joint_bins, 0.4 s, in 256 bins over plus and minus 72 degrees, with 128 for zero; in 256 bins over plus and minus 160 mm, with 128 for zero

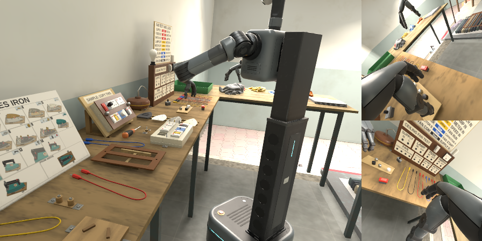R joints 9 40 0 121 45 -84 5, 541 -302 231, -2 0 -100, 94 34 -2, 96, tips 17 -13 122, 29 106 123, 6 107 125, -18 107 121. L joints 36 49 -43 101 81 -61 -33, 560 112 133, -1 -2 -100, -27 96 -2, 71, tips 17 -3 124, 28 -91 125, 6 -91 125, -13 -40 66. Torso joints 760. Base. Camera -713 1159 463, 76 -58 -30, -60 -80 6

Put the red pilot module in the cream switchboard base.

128 128 128 128 128 128 128 255 128 128 128 128 128 128 128 128 128 128 128 128 136 109 117 121 92 133 175 190 128 128 128 128 128 128 128 128 128 128 128 128 128 128 128 128
